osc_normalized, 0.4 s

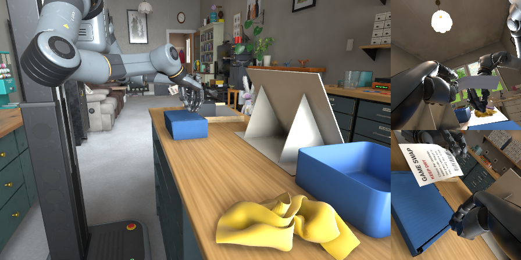R 407 -154 921, 5 4 -100, 90 44 6, 0, tips 15 46 121, 24 51 124, 6 50 124, -13 51 121. L 447 -2 971, -22 -92 -32, -24 37 -90, 19, tips 25 -66 109, 28 -100 126, 6 -104 125, -13 -40 66. Base. Camera 194 -1040 1096, 25 93 -27, 97 -26 -1

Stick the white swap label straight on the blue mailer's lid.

[-0.007, 0.108, -0.079, -0.028, 0.064, -0.421, 1.00, 0.000, 0.000, 0.000, 0.000, 0.000, 0.000, 0.000, 0.000, 0.000, 0.000, 0.000, 0.000, 0.000, 0.000, 0.000, 0.000, 0.000, 0.000, 0.59, 0.000, 0.000, 0.000, 0.000, 0.000, 0.000, 0.000, 0.000, 0.000, 0.000, 0.000, 0.000, 0.000, 0.000, 0.000]
